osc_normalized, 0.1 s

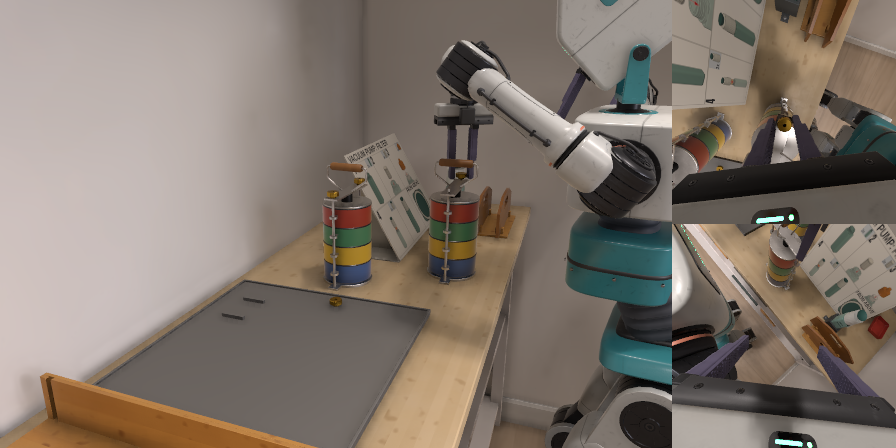R 198 -265 1198, 34 20 -92, 78 -61 15, 128. L 416 -54 1089, -1 0 -100, -82 -57 1, 33. Base. Camera -53 1204 1376, 53 -80 -30, -84 -55 -2

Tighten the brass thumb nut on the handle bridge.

[0.000, 0.000, 0.000, 0.000, 0.000, 0.000, -1.00, 0.005, 0.001, 0.000, -0.003, -0.003, 0.330, 0.49, 0.000, 0.000, 0.000]
